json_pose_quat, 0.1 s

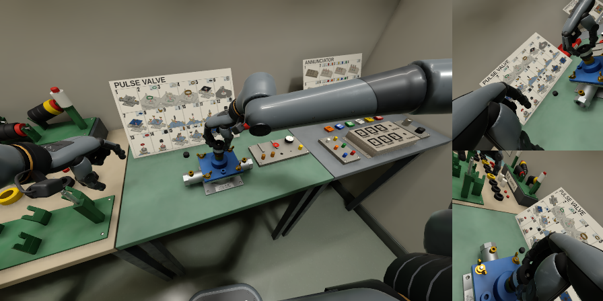R 515 -40 176, 0 0 -100, 64 77 1, 32, tips 16 24 123, 26 72 125, 6 73 124, -14 43 56. L 418 242 219, 19 -5 -98, -95 24 -20, 46, tips 17 -4 124, 27 -89 125, 6 -44 75, -13 -40 66. Base. Head -8 45. Camera 131 -11 534, 70 -10 -71, -14 -99 0
{"right": {"position": [0.515, -0.040, 0.176], "rotation": [0.002, 0.338, 0.941, 0.002], "gripper": 0.032, "thumb": [0.016, 0.024, 0.123], "index": [0.026, 0.072, 0.125], "middle": [0.006, 0.073, 0.124], "ring": [-0.014, 0.043, 0.056]}, "left": {"position": [0.418, 0.242, 0.219], "rotation": [0.058, -0.613, 0.784, -0.079], "gripper": 0.046, "thumb": [0.017, -0.004, 0.124], "index": [0.027, -0.089, 0.125], "middle": [0.006, -0.044, 0.075], "ring": [-0.013, -0.040, 0.066]}, "base": [0.000, 0.000, 0.000], "head": [-0.139, 0.785]}

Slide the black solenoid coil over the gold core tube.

{"right": {"position": [0.515, -0.040, 0.171], "gripper": 0.017, "thumb": [0.018, 0.036, 0.120], "index": [0.025, 0.065, 0.123], "middle": [0.006, 0.065, 0.122], "ring": [-0.013, 0.043, 0.057]}, "left": {"thumb": [0.017, -0.003, 0.124], "index": [0.028, -0.089, 0.125]}, "base": [0.000, 0.000, 0.001], "head": [-0.140, 0.785]}
